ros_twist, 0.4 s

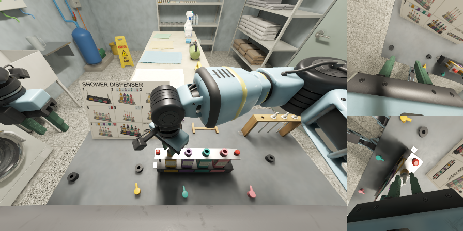R 367 14 953, 1 -1 -100, 65 76 0, 24. L 381 357 1055, 1 -1 -100, 15 -99 1, 52. Base. Head 0 48. Camera 182 0 1334, 67 0 -74, 0 -100 0

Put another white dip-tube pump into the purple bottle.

right_twist: {linear: {x: 0.017, y: -0.048, z: 0.117}, angular: {x: 0.00, y: 0.00, z: -0.03}}
right_gripper: {position: 0.024}
left_twist: {linear: {x: 0.000, y: 0.000, z: 0.000}, angular: {x: 0.00, y: 0.00, z: 0.00}}
left_gripper: {position: 0.052}
cmd_vel: {linear: {x: 0.000, y: 0.000}, angular: {z: 0.000}}
head: {pan: 0.00, tilt: 0.00}
